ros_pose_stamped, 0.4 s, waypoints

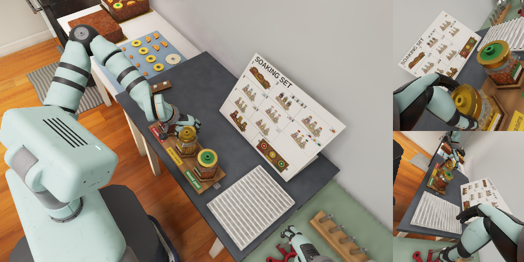R 442 -370 1053, 0 0 -100, 51 86 0, 67, tips 13 0 104, 20 79 106, 6 79 106. L 460 120 970, 0 1 -100, -96 29 0, 63, tips 13 -1 105, 20 -76 106, 5 -76 105. Base. Camera 189 -282 1745, 33 42 -84, 81 -59 2
right_pose: {position: {x: 0.4416, y: -0.3699, z: 1.0531}, orientation: {x: 0.267, y: 0.964, z: -0.001, w: 0.001}}
right_gripper: {position: 0.0667}
right_thumb: {thumb_x: 0.0128, thumb_y: -0.0002, thumb_z: 0.1045}
right_index: {index_x: 0.0196, index_y: 0.0786, index_z: 0.1056}
right_middle: {middle_x: 0.0056, middle_y: 0.0795, middle_z: 0.1056}
left_pose: {position: {x: 0.4602, y: 0.1196, z: 0.9704}, orientation: {x: -0.597, y: 0.802, z: 0.003, w: 0.002}}
left_gripper: {position: 0.0627}
left_thumb: {thumb_x: 0.0134, thumb_y: -0.0007, thumb_z: 0.1048}
left_index: {index_x: 0.0201, index_y: -0.0759, index_z: 0.1056}
left_middle: {middle_x: 0.0049, middle_y: -0.0762, middle_z: 0.1054}
base: {forward: 0.0000, left: 0.0000, turn_left: 0.000}

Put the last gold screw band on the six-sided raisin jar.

right_pose: {position: {x: 0.4417, y: -0.3713, z: 1.0525}, orientation: {x: 0.267, y: 0.964, z: -0.002, w: 0.001}}
right_thumb: {thumb_x: 0.0128, thumb_y: -0.0003, thumb_z: 0.1045}
right_index: {index_x: 0.0196, index_y: 0.0787, index_z: 0.1056}
right_middle: {middle_x: 0.0055, middle_y: 0.0802, middle_z: 0.1055}
left_pose: {position: {x: 0.4607, y: 0.1199, z: 0.9693}, orientation: {x: -0.247, y: 0.969, z: 0.002, w: -0.002}}
left_gripper: {position: 0.0479}
left_thumb: {thumb_x: 0.0138, thumb_y: -0.0248, thumb_z: 0.1036}
left_index: {index_x: 0.0191, index_y: -0.0619, index_z: 0.1055}
left_middle: {middle_x: 0.0052, middle_y: -0.0659, middle_z: 0.1044}
base: {forward: -0.0009, left: 0.0000, turn_left: 0.000}
